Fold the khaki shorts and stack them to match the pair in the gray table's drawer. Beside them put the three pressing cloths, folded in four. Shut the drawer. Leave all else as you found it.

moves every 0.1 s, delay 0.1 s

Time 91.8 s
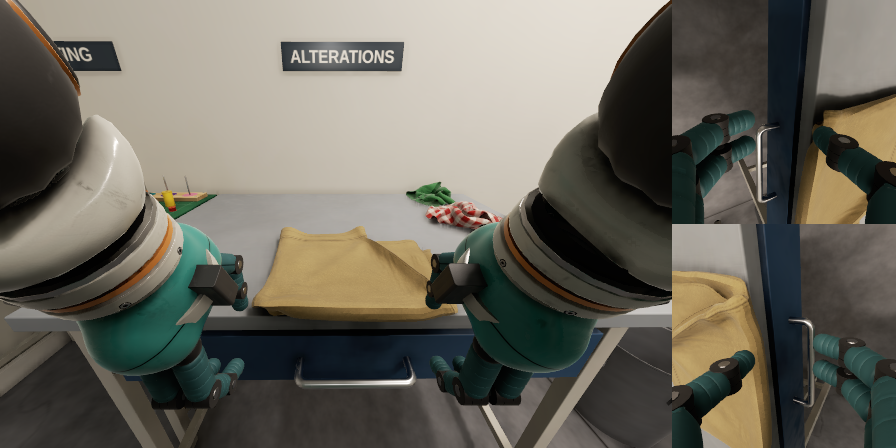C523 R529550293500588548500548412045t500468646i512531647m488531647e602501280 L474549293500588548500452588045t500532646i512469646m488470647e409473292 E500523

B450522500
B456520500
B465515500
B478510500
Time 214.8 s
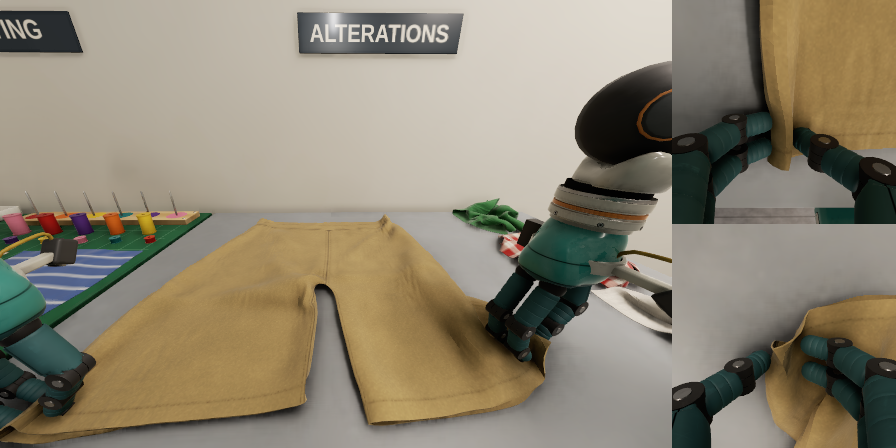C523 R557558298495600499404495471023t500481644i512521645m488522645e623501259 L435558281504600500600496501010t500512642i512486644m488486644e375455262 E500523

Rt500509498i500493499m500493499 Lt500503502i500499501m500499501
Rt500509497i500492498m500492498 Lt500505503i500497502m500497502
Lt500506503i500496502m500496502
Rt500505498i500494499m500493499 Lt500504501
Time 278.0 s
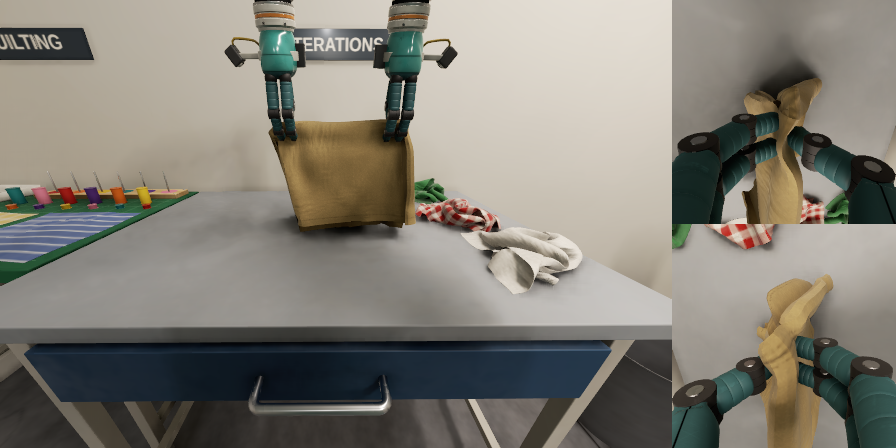C523 R527506367500598522500522402004t500490643i512511645m488511645e576466300 L478504366500598522500478598003t500510643i512490645m488490645e432437295 E500523

R500499500e498492496 L500499500e503495498
R500497500e499494497 L500497500e502496498
R500499500
hold
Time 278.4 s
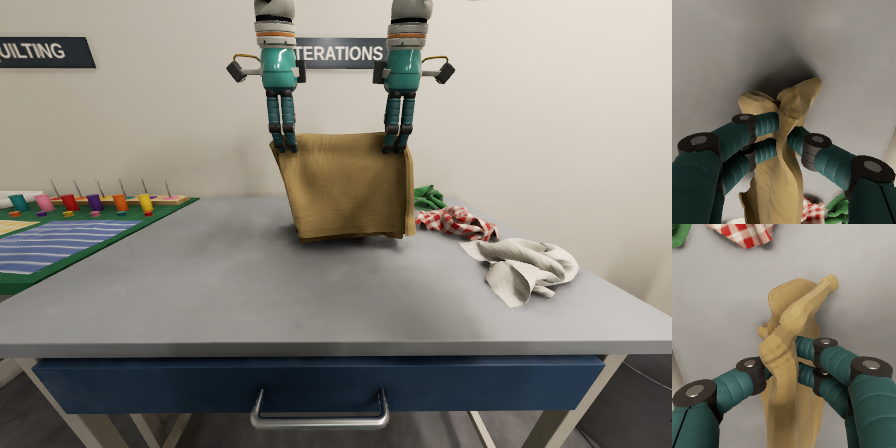C523 R527509366500598522500522402004t500490643i512511645m488511645e575467298 L478508366500598521500479598003t500510643i512490645m488490645e433439294 E500523

hold
hold
hold
L500499500
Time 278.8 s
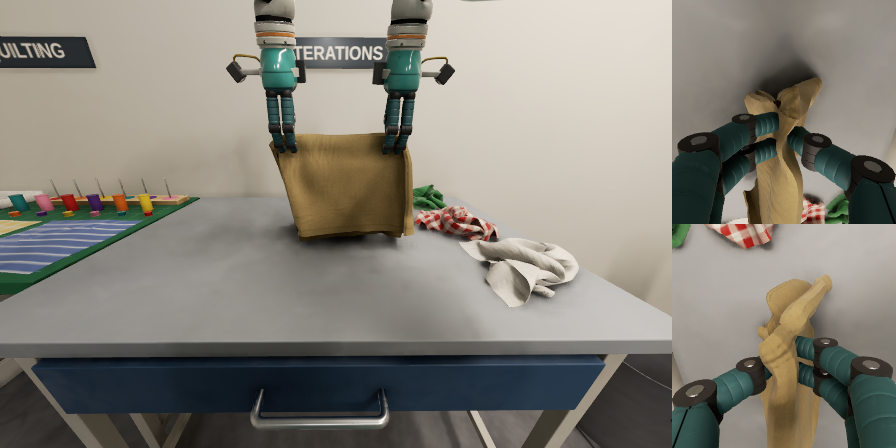C523 R527509366500598522500522402004t500490643i512511645m488511645e575467298 L478508366500598521500479598003t500510643i512490645m488490645e433439294 E500523

hold
hold
hold
hold
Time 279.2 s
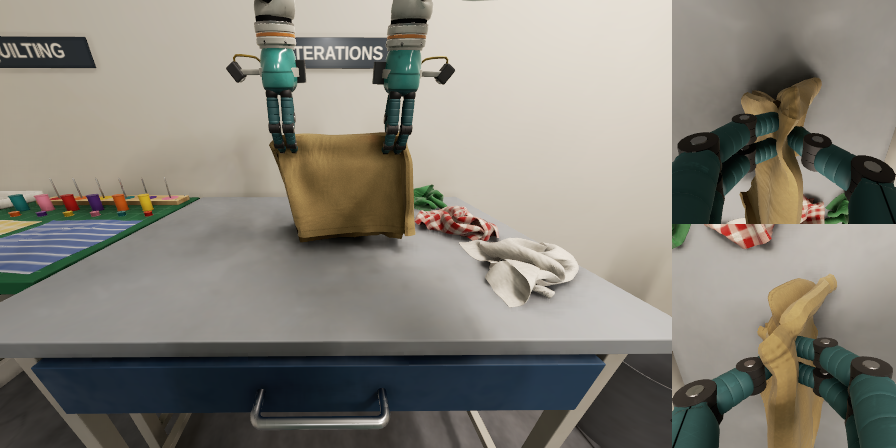C523 R527509366500598522500522402004t500490643i512511645m488511645e575467298 L478508366500598522500478598003t500510643i512490645m488490645e433439294 E500523

hold
hold
hold
hold
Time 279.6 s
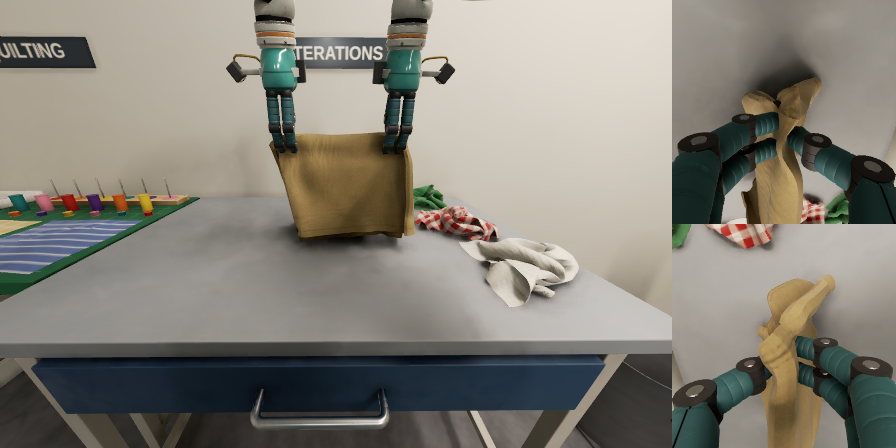C523 R527509366500598522500522402004t500490643i512511645m488511645e575467298 L478508366500598521500479598003t500510643i512490645m488490645e433439294 E500523

hold
hold
hold
R500503493503500500500 L499503493503500501500
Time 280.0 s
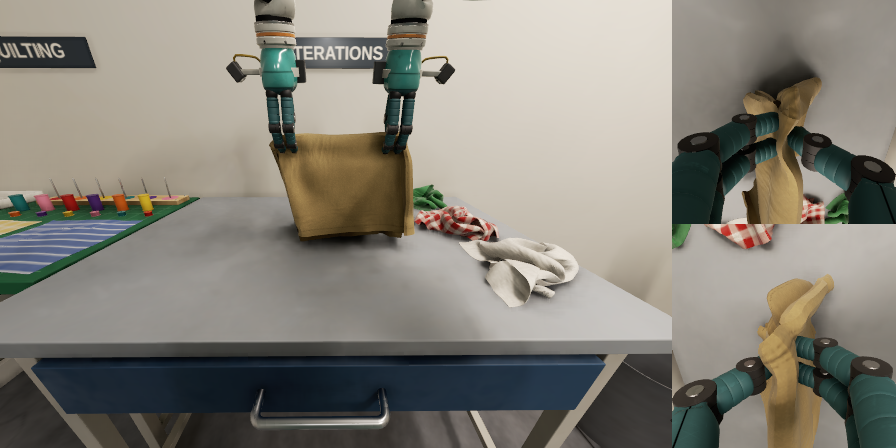C523 R527509366500598522500522402004t500490643i512511645m488511645e575467298 L478508366500598522500478598003t500510643i512490645m488490645e433439294 E500523

R500507486505500500500 L499508487506500501500
R501508482506500500500 L500509483506500500500t500478488
R501508482506500500500 L500508483506500500500
R500509483505500500500 L500510484506500500500m500518492
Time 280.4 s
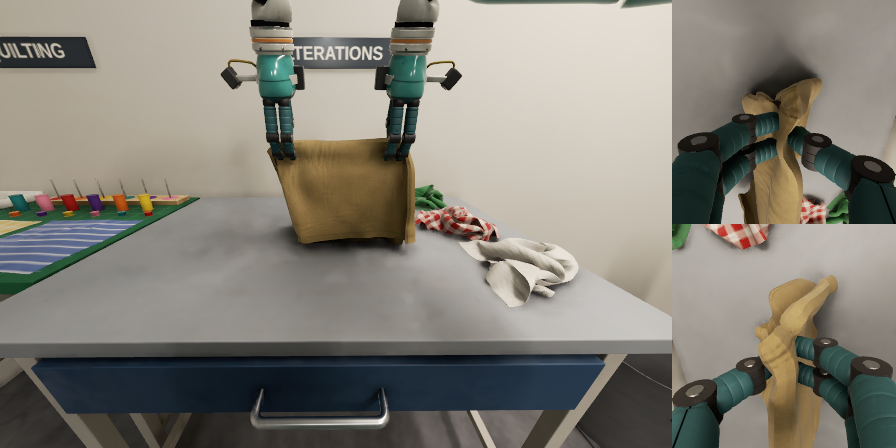C523 R527512360500595530500530405004t500490643i512511645m488511645e584471296 L478511360499595530500470595003t500510644i512491645m488490645e427435291 E500523

R500510483505500500500 L500511483505500500500
R500511483505500500500 L500512482505500500500
R500513482505500500500 L500514481505500500500
R500515481505500500500 L500515481505500500500
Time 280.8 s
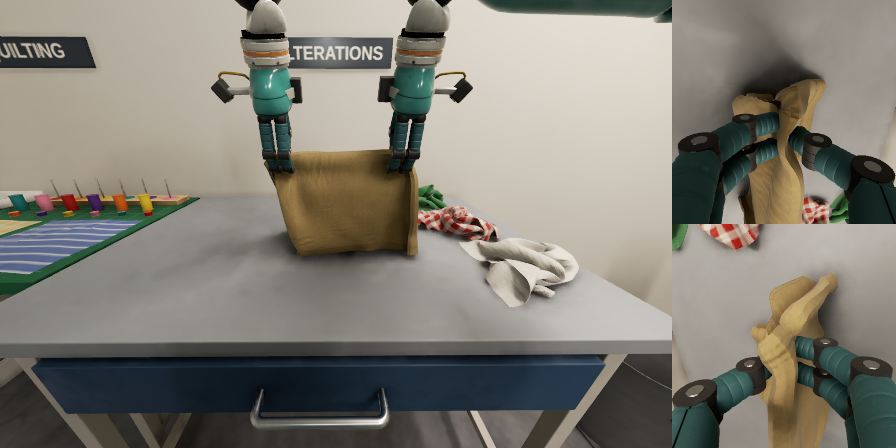C523 R527518352500593538501538407004t500489644i512511645m488511645e591475293 L478517352499593538500462593003t500511644i512491645m488491645e423432289 E500523

R500516481505500500500 L500515481504500500500
R500516480504500500500 L500516480504500500500
R500516480504500500500 L500516480505500500500
R500516481505500500500 L499516481505500500500e502499500
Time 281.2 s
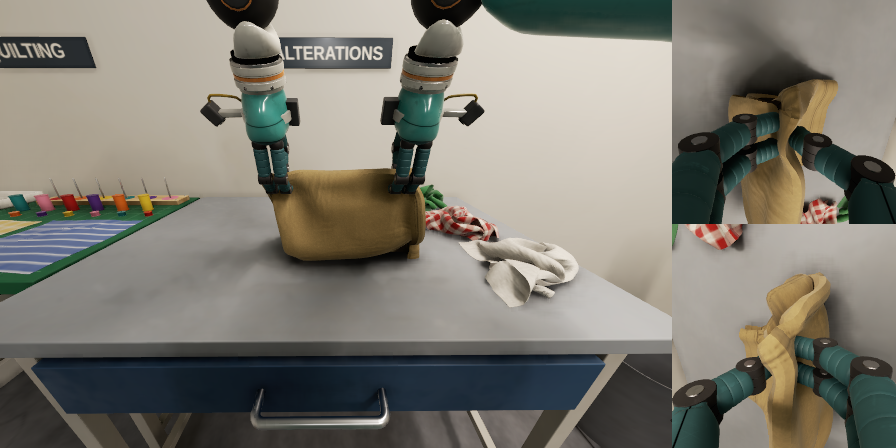C523 R527525344500590544501544410004t500489644i512511645m488511645e596480290 L478524344499589545500455589003t500511644i512491645m488491645e422431289 E500523

R500516481505500500500 L500516481504500500500e501501501
R500516481504500500500 L500516480504500500500i500518492e502503502
R500516481504500500500 L500516480505500500500
R500516481505500500500 L500516480505500500500t500477487
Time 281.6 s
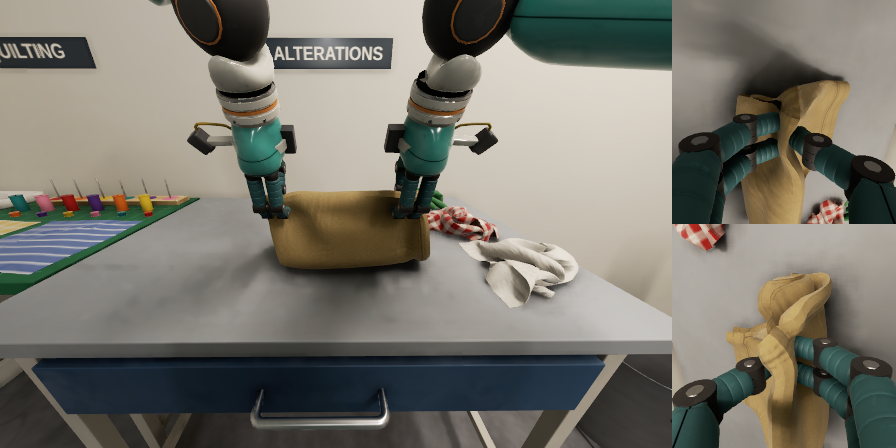C523 R527532335500586550501550414004t500489644i512511645m488511645e600485287 L478531335499586551500449586003t500511644i512491645m488491645e423432289 E500523

R500516481505500500500 L500516481504500500500
R500516480504500500500 L500516481504500500500
R500516481505500500500 L500516481505500500500e506512506
R500516481505500500500 L500516481505500500500
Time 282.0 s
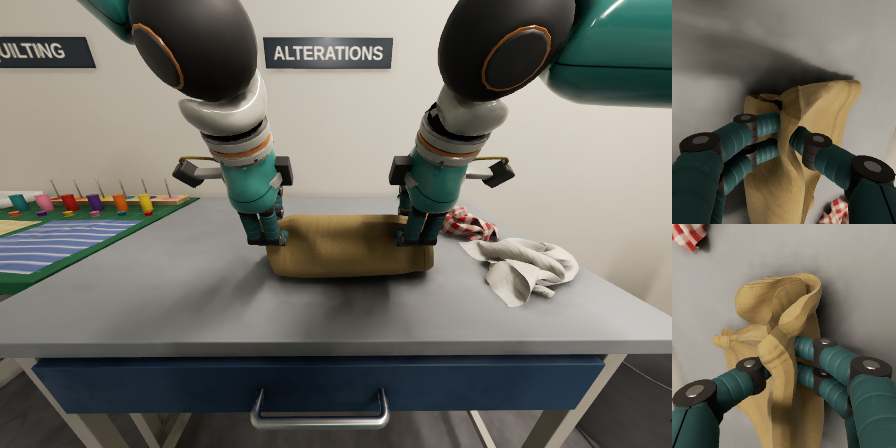C523 R527539327500582557500557418004t500489644i512511645m488511645e602491285 L478538327500582557500443582003t500511644i512491645m488491645e424438292 E500523

R500516480505500500500 L500516481505500501500
R500516481504500500500 L499516481505500501500
R500514482504500500500 L500514481504500500500
R500512483503500500500 L500511482503500500500e508515505
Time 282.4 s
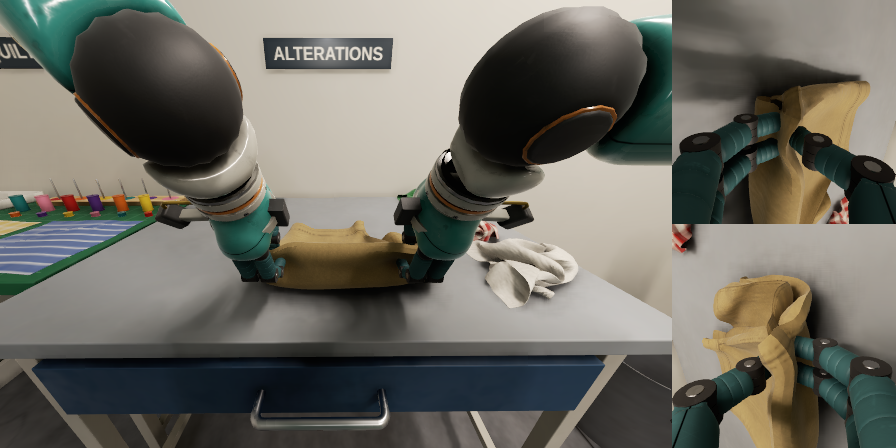C523 R527546319499578562500562422004t500489644i512510645m488511645e602497282 L478545319499578562500438578003t500511644i512491645m488491645e427446295 E500523

R500510484502500500500 L500509484502500500500e508512504
R500509485 L500509485502500500500e507511504
R500508485501500500500 L500508485e508511503
R500507486502501500500 L500507485501500500500
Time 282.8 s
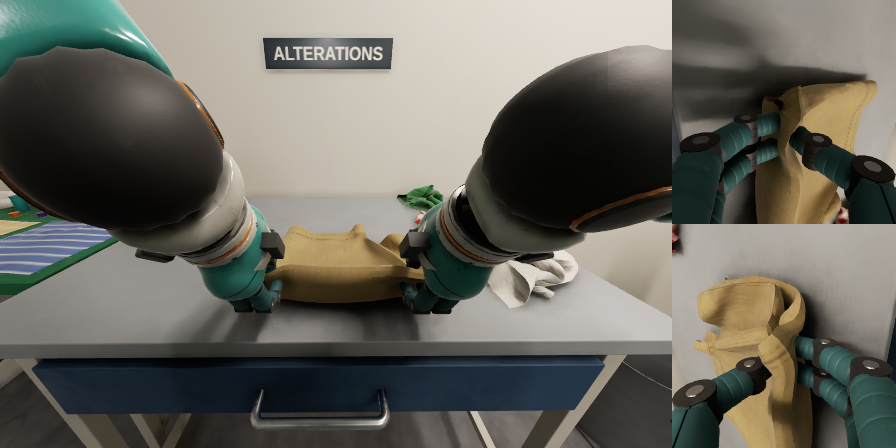C523 R527550312499577564500564423004t500489644i512510645m488511645e602501280 L478549312499576564500435576003t500511644i512491645m488491645e430451297 E500523

R500508485 L500508485
R500507485501500500500 L500508485501500500500
R500507485 L500507486
R500507485501500500500 L500507485501500500500e509512503
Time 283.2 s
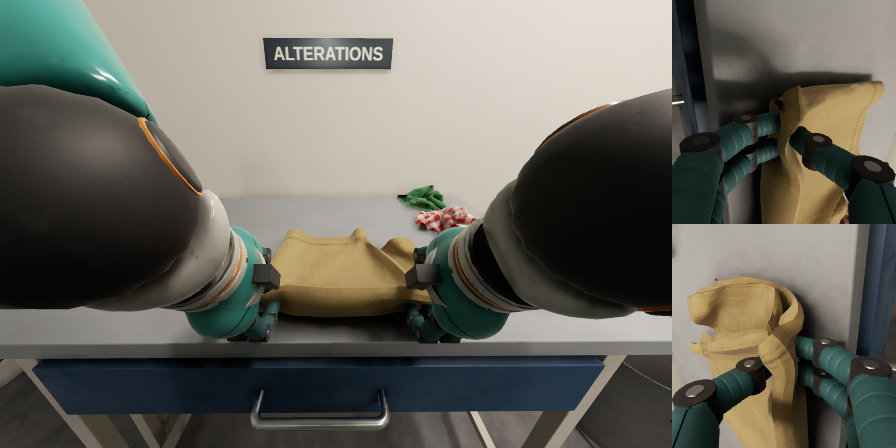C523 R527553306499576565500565424004t500489644i512510645m488511645e602505278 L478552306499576565500435576003t500511644i512492645m488491645e433457298 E500523

R500507486 L500507486e510511502
R500505491 L500504491
hold
hold
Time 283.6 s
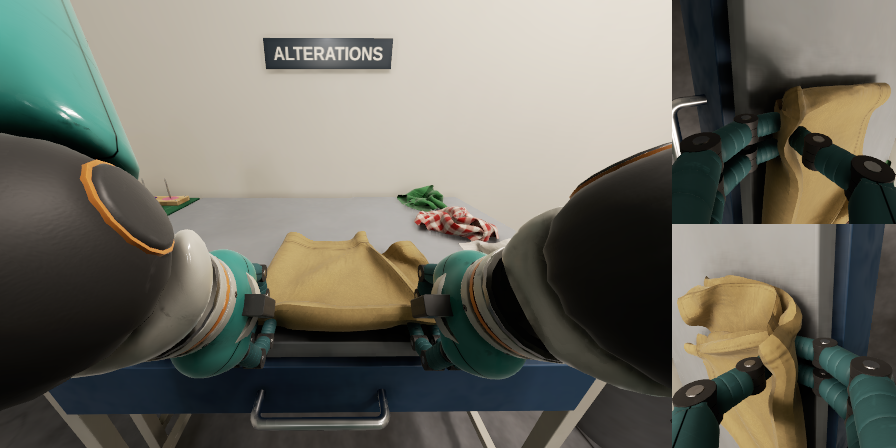C523 R527555302499575566500566425004t500489644i512511645m488511645e601508277 L478554302500575566500434575003t500511644i512491645m488491645e435460299 E500523

hold
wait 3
R500500498501500500500 L500501498
R500501495 L500502495
R500502494 L500502494
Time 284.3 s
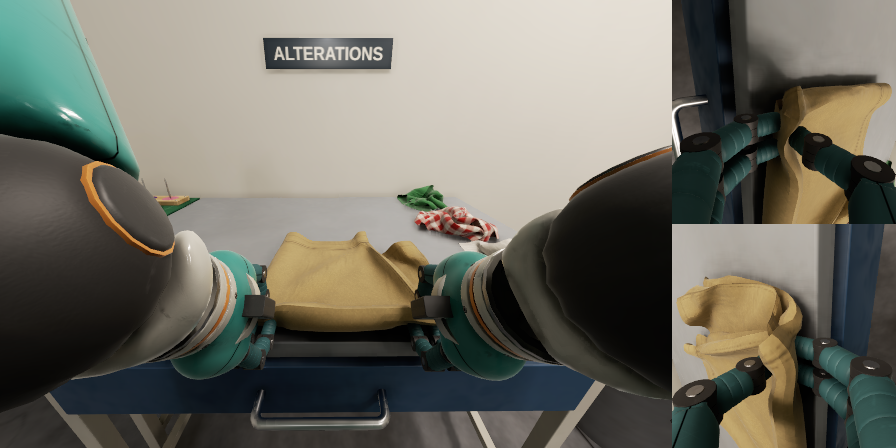C523 R527555301500575566500566425004t500489644i512510645m488511645e601508276 L478554301499575566500434575003t500511644i512491645m488491645e435461299 E500523

R500502495 L500501495i500517492
R500501496 L500501497t500487493i500508496m500508496
L500501498t500507499i500490500m500490500
Lt500521501i500477501m500478501
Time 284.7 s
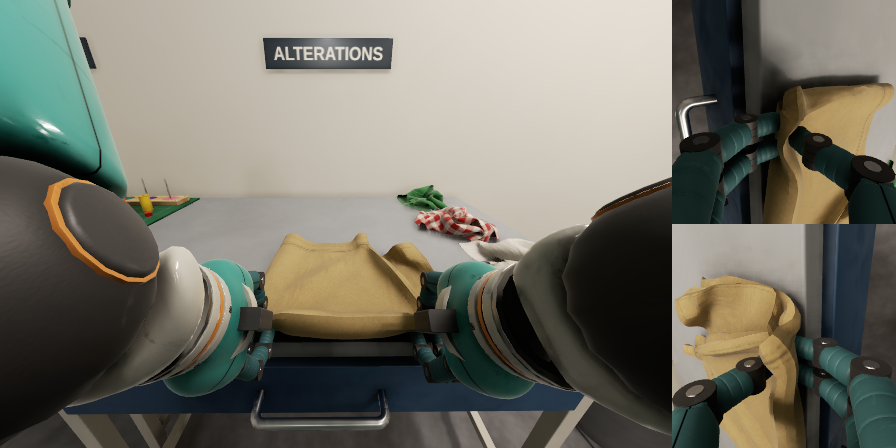C523 R527555300499575566500566425004t500489644i512510645m488511645e601509276 L478555300500575566500434575004t500511644i512491645m488490645e436462299 E500523

R500500500 Lt500524502i500475502m500476502
Lt500520502i500482501
Lt500508500i500492500m500492500
Li500498500m500498500
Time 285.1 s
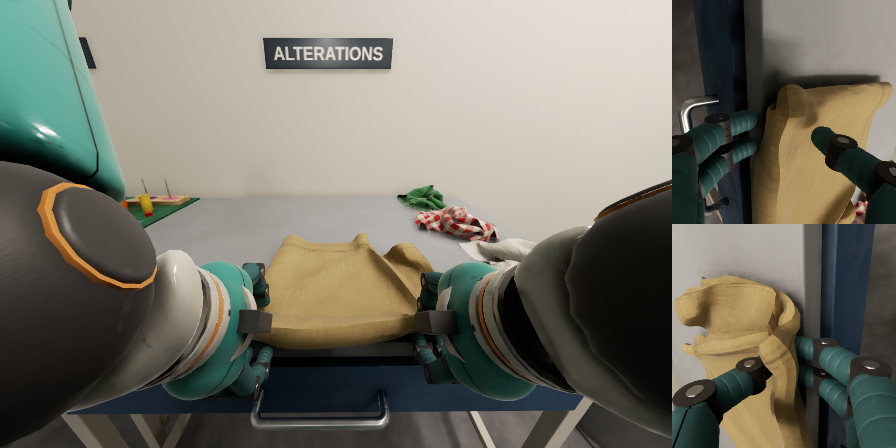C523 R527555300500575566500566425004t500489644i512510645m488511645e601509276 L478555299500575566500434575050t500535646i512467647m488467647e436462299 E500523

Lt500499500
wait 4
L500500499
hold
hold
hold
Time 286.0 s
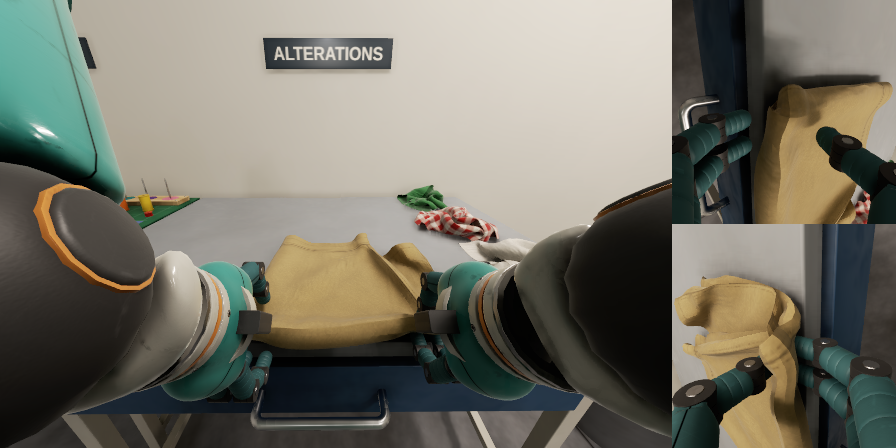C523 R527555300500575566500566425004t500489644i512510645m488511645e601509276 L478555299499575566500434575051t500534645i512467647m488467647e436462299 E500523

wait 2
L500499499
L500498499499500500500
L499495497496500500500
L498492495494500500500
L498491494492500500500
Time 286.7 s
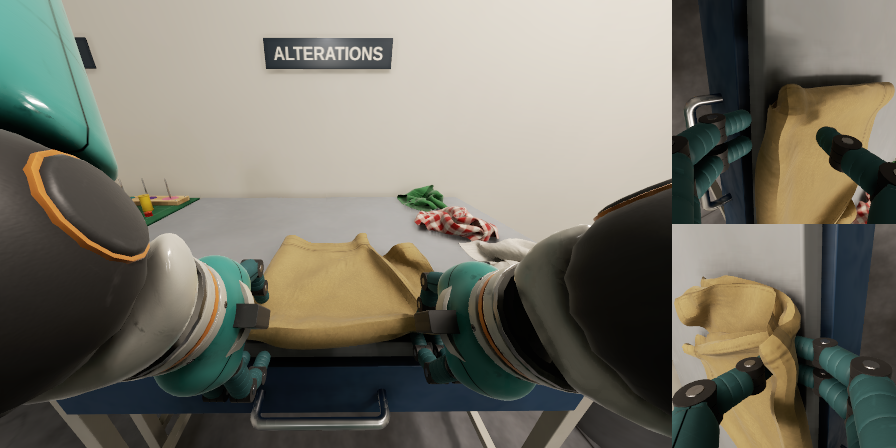C523 R527555300500575566500566425004t500489644i512510645m488511645e601509276 L478553298500578562500438578051t500534645i512467647m488467647e434459298 E500523

L498491494491500500500e491480496
L498490494491500500500
L498490494492500500500
L499494496495500500500
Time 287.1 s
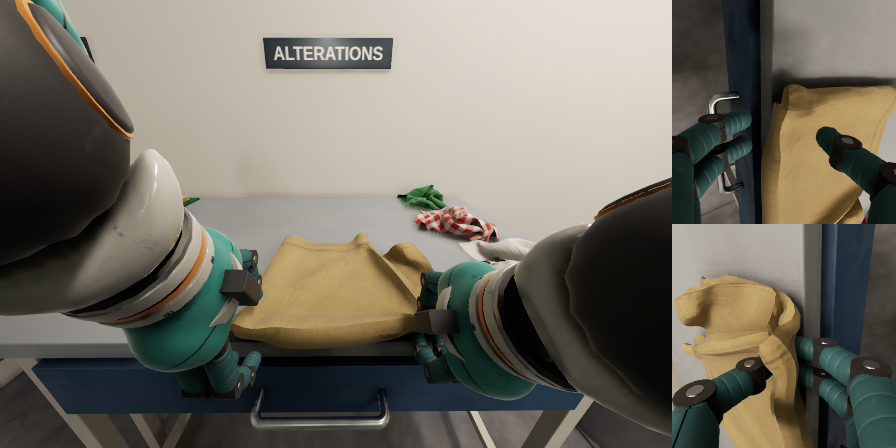C523 R527555300499575566500566425004t500489644i512510645m488511645e601509276 L477549295500586552500448586051t500534645i512467647m488467647e429450297 E500523

L499498499
L500500500
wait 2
R500500501
R499500502 B498499500
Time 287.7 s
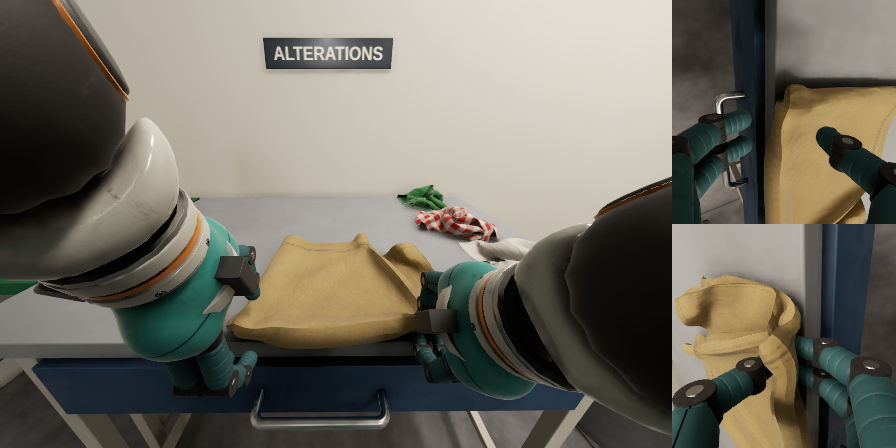C523 R527555300500575566500566425004t500489644i512511645m488511645e601509276 L477548295500586550500450586051t500534645i512467647m488467647e428449296 E500523

R499500504 B497499500
R499500504 B495499500
R498500506 B494498500
R497499507 B493498500
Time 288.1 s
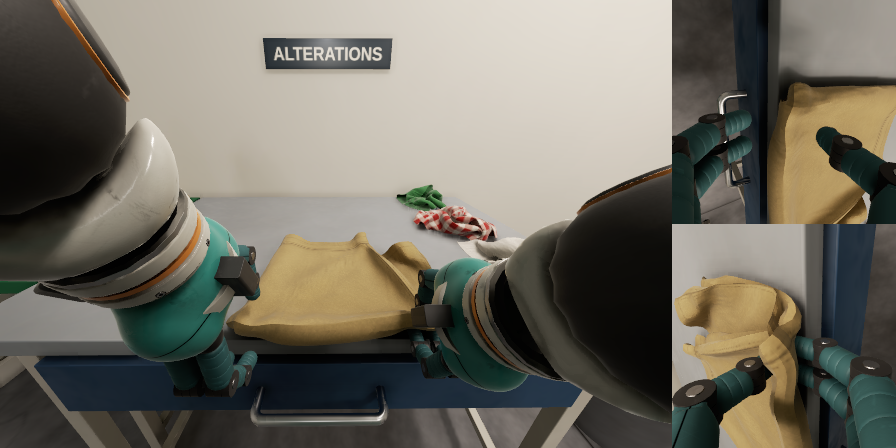C523 R527555301500575566500566425004t500489644i512511645m488511645e601509276 L477548295500586550500450586051t500534645i512467647m488467647e429449296 E500523

R498499508 B491498500
R498500510 B490497500
R497500511 B489497500
R497500512 B488497500
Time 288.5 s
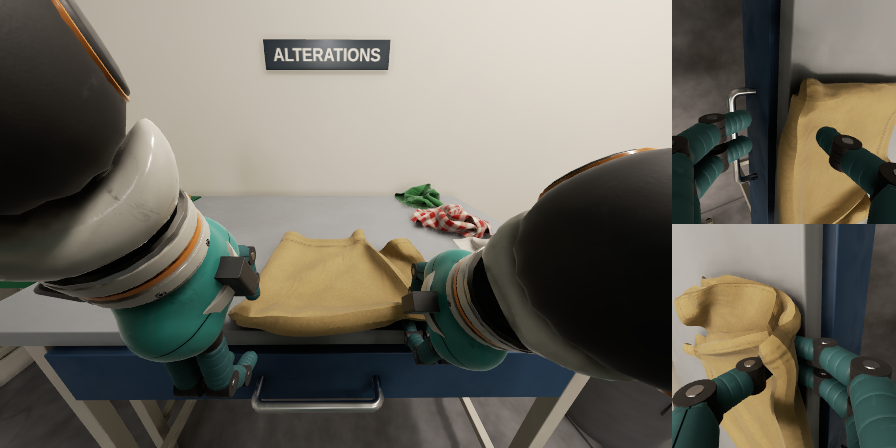C523 R526555305500575566500566425004t500489644i512511645m488511645e600507277 L477548295500586550500450586051t500534645i512467647m488467647e429450296 E500523

R497500512 B488497500
R496500513 B487496500
R496500514 B486496500
R496499514 B485496500
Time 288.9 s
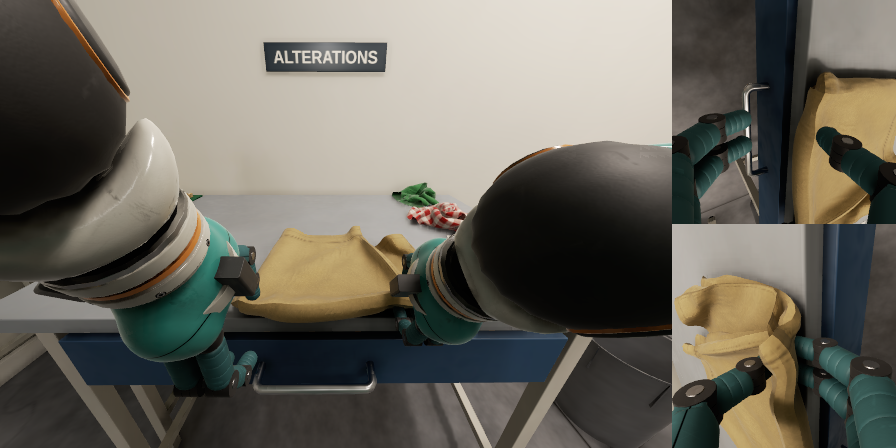C523 R524555311500575566500566425004t500489644i512511645m488511645e599506279 L477548295500586550500450586051t500534645i512467647m488467647e429449295 E500523

R496499515 B485496500
R496500516 B484496500
R496500516 B484496500
R496500515 B484495500
